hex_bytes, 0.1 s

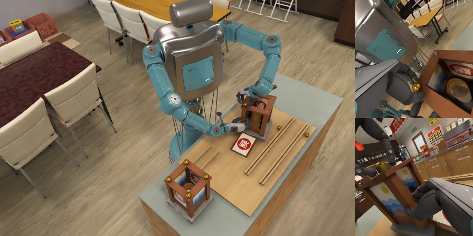R 269 1169 1055, 45 34 83, 88 1 -48, 18, tips 16 29 124, 21 62 125, 4 63 125. L 273 1046 1062, -1 100 0, 59 0 -81, 32, tips 15 -24 124, 24 -70 125, 6 -70 125. Base. Camera 2101, -7 73 68, 100 10 0

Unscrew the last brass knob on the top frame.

800800800800800800F738008008008008008008008008007FD7FA7F57FC7FAA9DB4D7F98268008007F3800800800800800800800
